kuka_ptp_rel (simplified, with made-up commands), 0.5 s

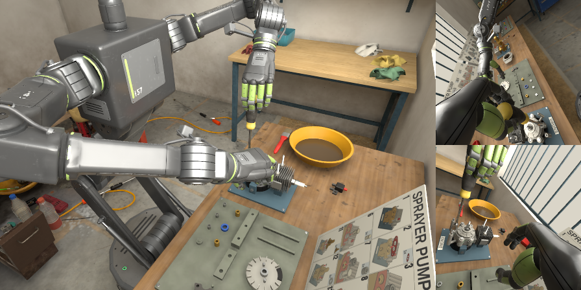R joints 111 55 -124 104 -37 24 137, 495 -138 1018, 3 35 -94, 56 77 30, 45, tips 15 17 124, 24 77 125, 7 77 125, -10 40 66, -21 39 60. L joints 111 40 -97 108 118 -55 -18, 415 41 1111, 0 -1 -100, -15 99 -1, 22, tips 15 -27 124, 22 -64 125, 4 -64 126, -12 -57 122, -28 -59 110. Torso joints 446. Base. Camera 645 -598 1476, -37 71 -60, 89 45 -2

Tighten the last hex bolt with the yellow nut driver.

L: PTP_REL {A1 -2.65, A2 -0.76, A3 2.24, A4 -2.53, A5 3.15, A6 -3.26, A7 -8.33}
L: GRIP(7.1)
L: SET_middle({middle_x -0.1, middle_y 1.2, middle_z -0.8})
